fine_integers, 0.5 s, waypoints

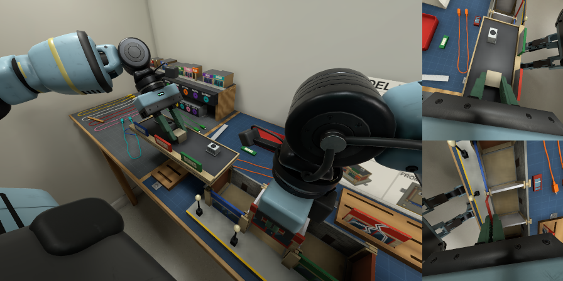R 375 27 105, 0 0 -100, 99 -11 0, 4. L 455 320 126, -6 -57 -82, -99 11 0, 30. Base. Camera 206 47 388, 65 43 -63, 55 -84 0
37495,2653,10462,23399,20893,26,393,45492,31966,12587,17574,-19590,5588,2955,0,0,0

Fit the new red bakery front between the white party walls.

37553,2580,6402,23407,20887,28,0,45481,31970,12660,17576,-19576,5587,0,-3,6,-1
